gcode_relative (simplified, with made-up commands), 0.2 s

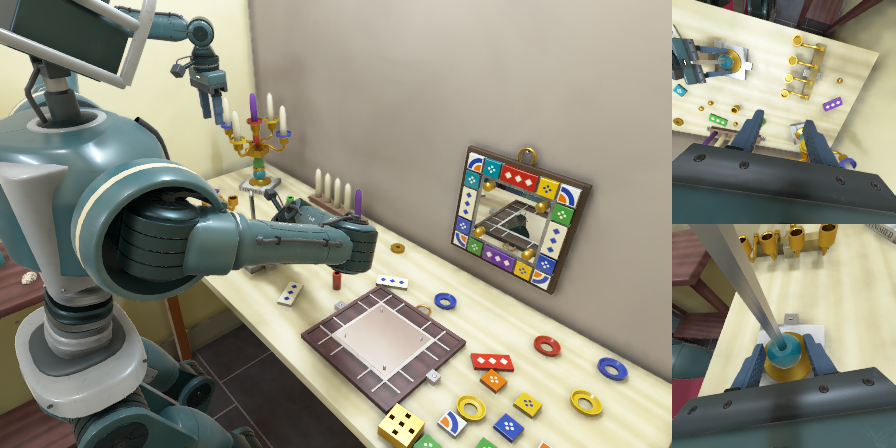R 394 138 52, -20 73 -65, 96 26 0, 53. L 420 340 336, 0 0 -100, 0 100 0, 55. Base. Camera -93 -714 707, 57 63 -53, 74 -67 1

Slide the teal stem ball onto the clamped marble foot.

T1 G91 G1 X0.3 Y-0.4 Z0.4 A0.0 B0.0 C0.0 S54.3
